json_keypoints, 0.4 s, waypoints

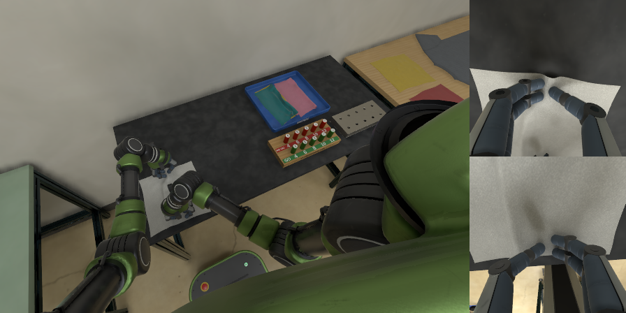R 389 55 15, 0 -1 -100, 0 -100 1, 9, tips 0 -13 142, 12 13 145, -12 13 144. L 594 56 15, 0 2 -100, 0 -100 -2, 6, tips 0 10 141, 12 -13 144, -12 -13 144. Base. Camera 94 -29 861, 45 -22 -86, -43 -90 0
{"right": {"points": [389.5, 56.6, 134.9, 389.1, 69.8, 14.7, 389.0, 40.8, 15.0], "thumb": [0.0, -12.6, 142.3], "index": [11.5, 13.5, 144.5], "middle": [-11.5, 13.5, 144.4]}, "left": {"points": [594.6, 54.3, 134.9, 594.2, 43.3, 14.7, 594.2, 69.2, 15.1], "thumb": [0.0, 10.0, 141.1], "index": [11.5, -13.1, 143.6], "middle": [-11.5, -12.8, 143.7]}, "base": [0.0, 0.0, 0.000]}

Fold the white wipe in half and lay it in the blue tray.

{"right": {"points": [389.1, 56.6, 135.0, 388.8, 79.8, 14.8, 388.6, 30.8, 15.3], "thumb": [0.0, -24.0, 146.0], "index": [11.5, 21.3, 146.9], "middle": [-11.5, 22.5, 146.9]}, "left": {"points": [594.7, 54.4, 135.6, 594.3, 40.7, 15.3, 594.2, 72.2, 15.8], "thumb": [0.0, 14.0, 144.5], "index": [11.5, -14.0, 145.3], "middle": [-11.5, -14.2, 145.4]}, "base": [-0.2, 0.4, 0.000]}
